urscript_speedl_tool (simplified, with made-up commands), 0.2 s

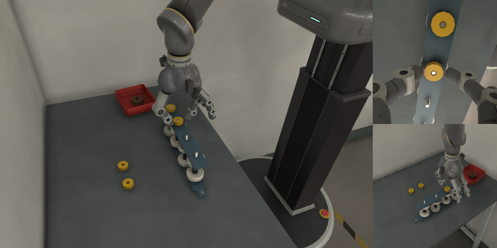R -10 507 649, 0 100 0, 89 0 46, 32, tips 0 -30 176, 30 107 171, 0 26 178, -30 96 175. Base. Camera 629, 2 63 77, 100 -2 0

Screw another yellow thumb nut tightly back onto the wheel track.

speedl(in_tool([0.002, 0.000, 0.000, 0.00, 0.00, -2.08]), a=5)
rq_move(198)
set_thumb([0.000, 0.000, 0.000])
set_index([0.000, 0.021, -0.016])
set_middle([0.000, 0.006, 0.000])
set_ring([0.000, 0.044, -0.020])
set_base([0.000, 0.000, 0.00])
